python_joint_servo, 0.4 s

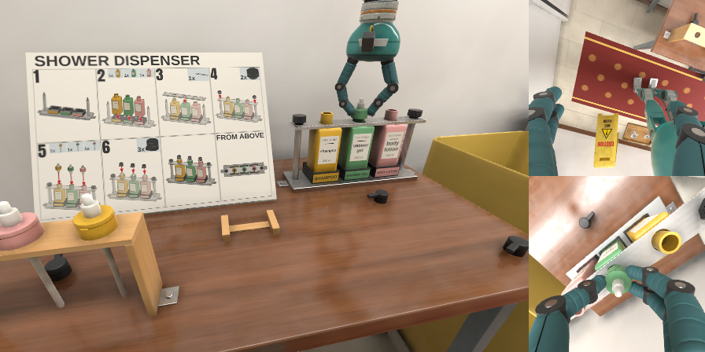R joints 86 71 -79 63 -80 84 152, 550 -448 165, 0 0 -100, 78 62 0, 23, tips 0 -21 145, 12 18 146, -12 21 146. L joints 65 93 -21 111 -69 115 -47, 343 380 352, 0 0 -100, 0 -100 0, 126, tips 0 75 145, 12 -74 147, -12 -74 147. Torso joints 480. Base. Head -27 27. Camera 189 -41 265, 79 -40 -45, -45 -89 0
right.servo_j([1.508, 1.237, -1.383, 1.097, -1.399, 1.473, 2.644])
right.gripper.move(0.023)
right.move_thumb(0.000, -0.021, 0.145)
right.move_index(0.012, 0.018, 0.146)
right.move_middle(-0.012, 0.021, 0.146)
left.servo_j([1.130, 1.623, -0.370, 1.939, -1.198, 2.015, -0.822])
left.gripper.move(0.126)
left.move_thumb(0.000, 0.075, 0.145)
left.move_index(0.012, -0.074, 0.147)
left.move_middle(-0.012, -0.074, 0.147)
torso.move(0.480)
base.move(0.000, 0.000, 0.000)
head.move(-0.471, 0.472)

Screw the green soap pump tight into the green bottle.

right.servo_j([1.508, 1.239, -1.384, 1.098, -1.402, 1.466, 2.697])
right.gripper.move(0.008)
right.move_thumb(0.000, 0.000, 0.136)
right.move_index(0.012, 0.004, 0.140)
right.move_middle(-0.012, 0.003, 0.140)
left.servo_j([1.131, 1.621, -0.372, 1.937, -1.200, 2.017, -0.821])
